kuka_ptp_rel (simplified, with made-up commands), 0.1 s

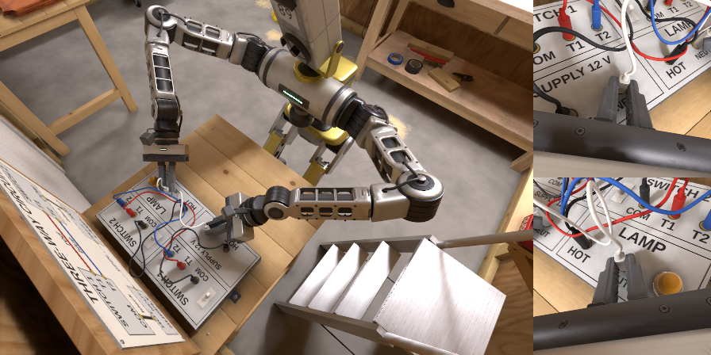R joints 120 43 -122 107 -98 25 32, 553 -83 61, 60 54 -60, 67 -74 0, 11. L joints 119 45 -120 106 -95 26 27, 553 94 60, 59 -54 -60, -67 -74 0, 11. Torso joints 236. Base. Camera 649 340 737, -40 -31 -86, -66 75 4

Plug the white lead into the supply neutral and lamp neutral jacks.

R: PTP_REL {A1 0.04, A2 0.04, A3 0.13, A4 -0.08, A5 0.63, A6 0.16, A7 -0.57}
R: GRIP(0.1)
L: GRIP(0.0)
